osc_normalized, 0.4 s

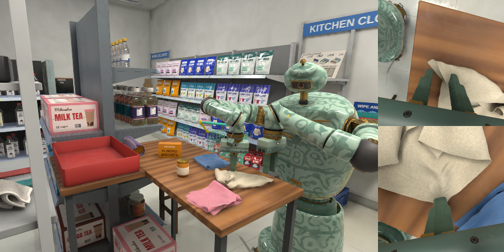R 530 -82 13, 1 0 -100, 72 -70 1, 0. L 497 68 52, 1 0 -100, 100 0 1, 28. Base. Camera 1204 545 374, -57 -80 -20, -82 58 2

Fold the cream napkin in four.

[0.000, 0.000, 0.000, 0.000, 0.000, 0.000, 1.00, -0.010, -0.020, -0.031, 0.004, 0.006, -0.449, 0.53, 0.000, 0.000, 0.000]
